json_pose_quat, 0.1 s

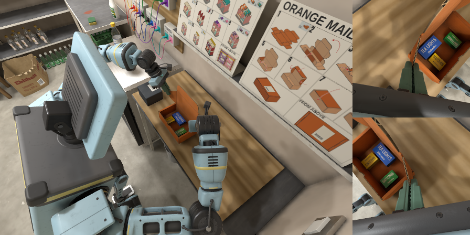R 574 -125 1029, 26 42 -87, 85 -52 0, 2. L 572 137 1029, 28 -42 -86, -84 -54 -1, 2. Base. Camera 262 -414 1713, 30 47 -83, 83 -55 -1
{"right": {"position": [0.574, -0.125, 1.029], "rotation": [0.125, -0.842, -0.474, -0.225], "gripper": 0.002}, "left": {"position": [0.572, 0.137, 1.029], "rotation": [0.122, 0.848, -0.462, 0.230], "gripper": 0.002}, "base": [0.000, 0.000, 0.000]}

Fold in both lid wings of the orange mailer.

{"right": {"position": [0.573, -0.116, 1.028], "rotation": [0.087, -0.908, -0.328, -0.247], "gripper": 0.000}, "left": {"position": [0.572, 0.125, 1.028], "rotation": [0.079, 0.911, -0.321, 0.248], "gripper": 0.000}}
